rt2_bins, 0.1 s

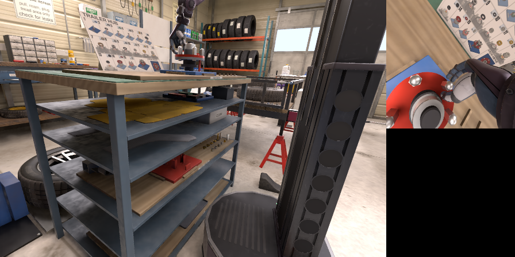R 496 -179 982, -38 2 -92, 92 -7 -38, 32, tips 13 17 104, 20 61 106, 5 62 105, -8 34 56, -18 33 50. Base. Camera 126 707 891, 29 -91 -30, -95 -32 5

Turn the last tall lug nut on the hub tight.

0 127 128 128 129 129 172 153 128 128 128 128 128 128 128 128 128 128 128 128 128 128 128 128 128 128
